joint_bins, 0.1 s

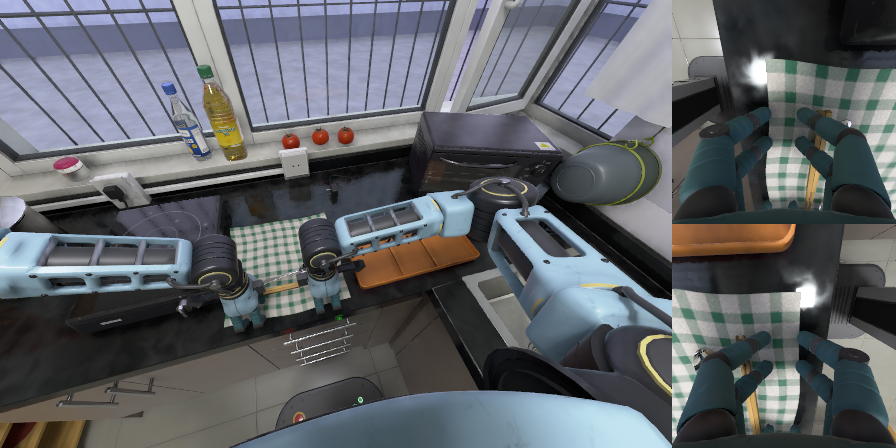R joints 75 29 -96 117 -108 84 89, 348 -45 15, 0 0 -100, -100 0 0, 26, tips 19 -21 131, 19 21 131, -19 21 131, -19 -21 131. L joints 104 38 -125 125 -96 62 85, 352 125 15, 0 0 -100, 100 0 0, 25, tips 19 21 131, 19 -21 131, -19 -21 131, -19 21 131. Torso joints 675. Base. Head -14 50. Camera 128 -18 550, 62 -16 -77, -24 -97 0

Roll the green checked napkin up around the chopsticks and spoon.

128 128 128 128 128 128 128 60 128 128 128 128 128 128 128 128 128 128 128 128 128 127 128 127 128 128 128 59 128 128 128 128 128 128 128 128 128 128 128 128 128 128 128 128 128 128
